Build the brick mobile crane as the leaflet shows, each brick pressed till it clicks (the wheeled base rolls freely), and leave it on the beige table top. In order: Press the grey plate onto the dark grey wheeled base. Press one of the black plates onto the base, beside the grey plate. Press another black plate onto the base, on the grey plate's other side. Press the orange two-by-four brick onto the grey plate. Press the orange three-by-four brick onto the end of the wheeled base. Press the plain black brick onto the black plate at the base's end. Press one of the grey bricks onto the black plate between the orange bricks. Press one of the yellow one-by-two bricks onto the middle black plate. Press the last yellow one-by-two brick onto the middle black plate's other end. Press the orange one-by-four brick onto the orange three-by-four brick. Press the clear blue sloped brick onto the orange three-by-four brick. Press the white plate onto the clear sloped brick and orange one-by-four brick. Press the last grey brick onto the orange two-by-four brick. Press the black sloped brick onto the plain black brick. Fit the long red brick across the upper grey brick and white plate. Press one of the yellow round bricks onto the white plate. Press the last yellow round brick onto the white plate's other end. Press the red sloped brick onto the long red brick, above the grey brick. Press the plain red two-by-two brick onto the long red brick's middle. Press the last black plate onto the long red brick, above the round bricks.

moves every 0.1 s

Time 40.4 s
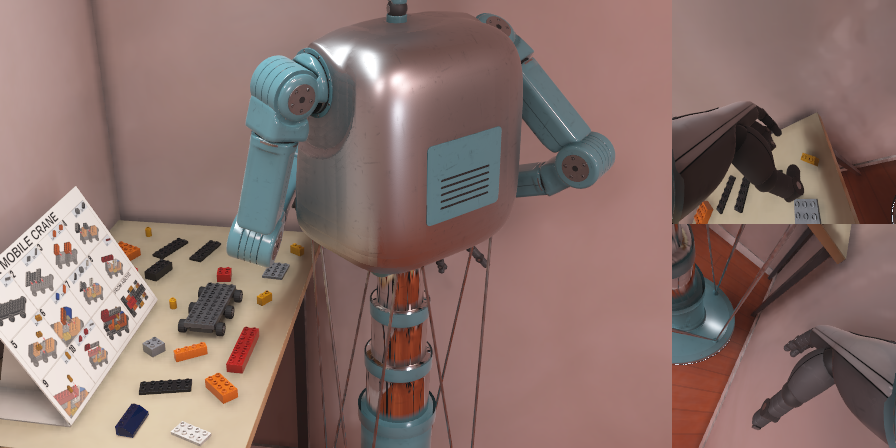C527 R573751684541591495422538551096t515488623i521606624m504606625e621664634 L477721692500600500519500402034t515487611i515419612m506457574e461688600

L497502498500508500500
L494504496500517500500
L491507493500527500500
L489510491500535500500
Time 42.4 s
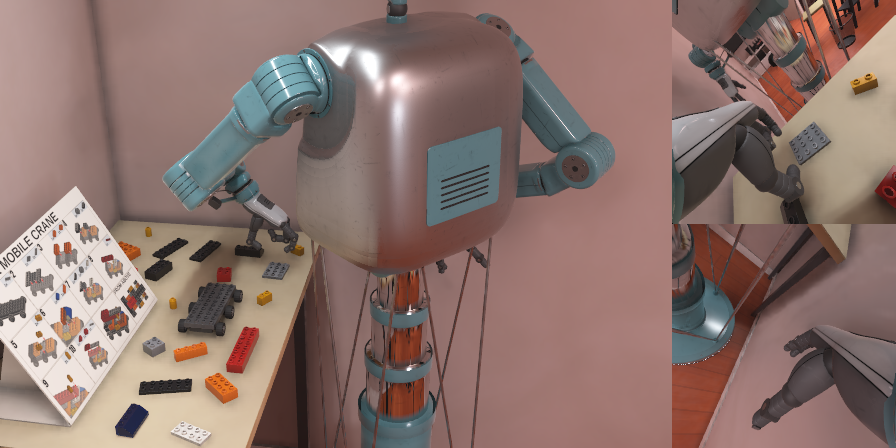C527 R573751684541591495422537551096t515488623i521606624m504606625e621664634 L461737679500600500403500523034t515487611i515419612m506457574e430668622

hold
hold
hold
L502507493
L503514487
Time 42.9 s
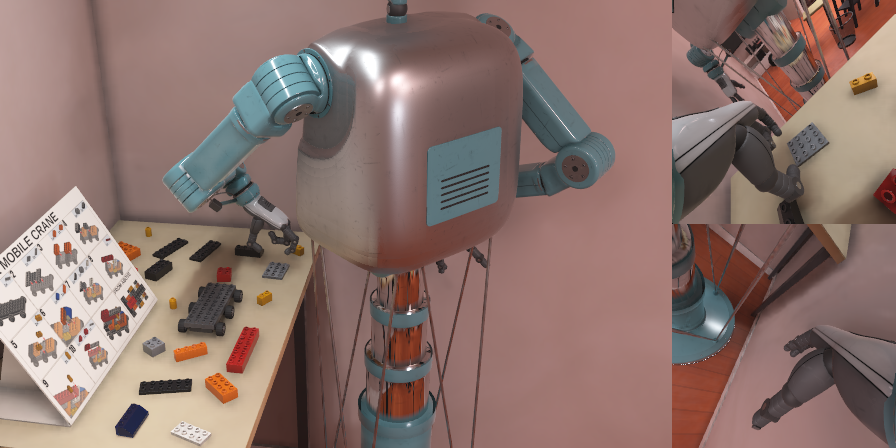C527 R573751684541591495422537551096t515488623i521606624m504606625e621664634 L462738678500600500403500522034t515487611i515419612m506457574e430668622

L503519485
L502519487
L502518492
L501515497
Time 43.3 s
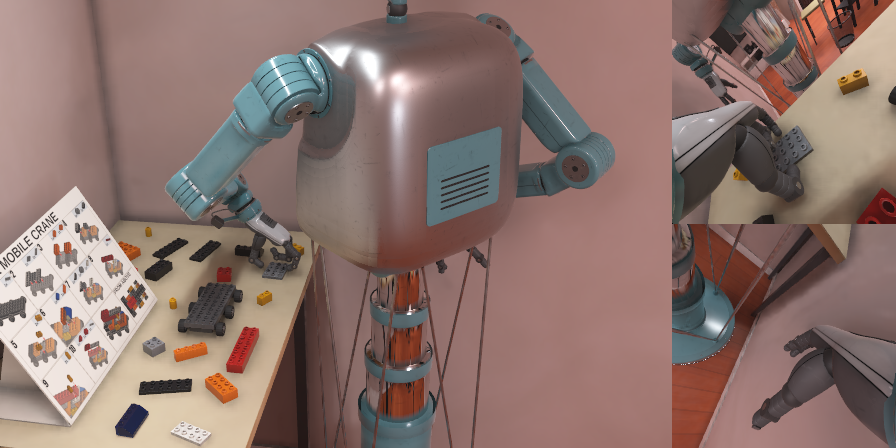C527 R573751684541591495422537551096t515488623i521606624m504606625e621664634 L463747673500600500403500522034t515487611i515419612m506457574e432671618

L501509500
hold
Lt500501500
hold
hold
Lt501500501
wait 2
L499504499t501495496i501504496
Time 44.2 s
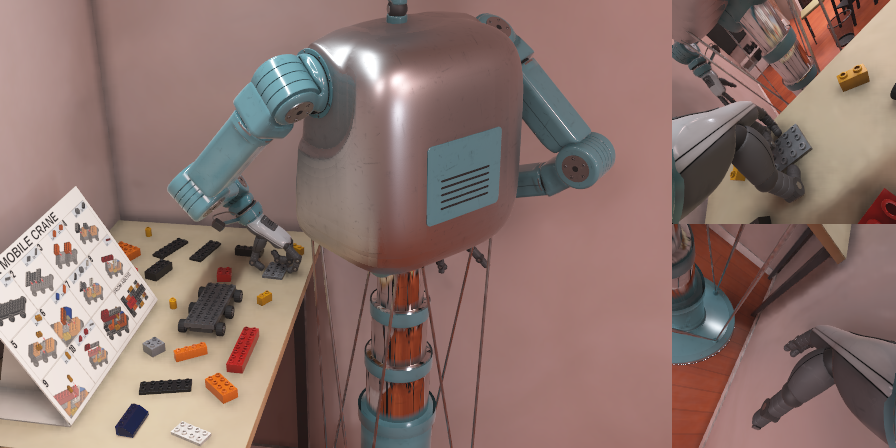C527 R573751684541591495422537551096t515488623i521606624m504606625e621664634 L463748673500600500403500522034t515487611i515419611m506457574e433671619

L499505499
L499505499i501505497
Lt501496499i501504499
Li500503499
L500501500t501492499i501508498m500500498
Lt501487497i502513496m500500497
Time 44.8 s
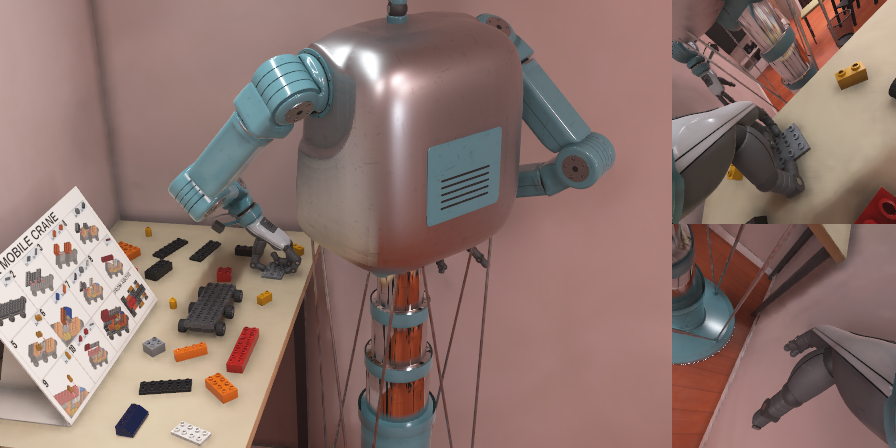C527 R573751684541591495422537551096t515488623i521606624m504606625e621664634 L463749673500600500403500522027t516482607i516424607m506457574e433671619

Lt501485497i502514496m500500497
Lt501485496i502514496m500500497
Lm500500497
L500499500m500500497
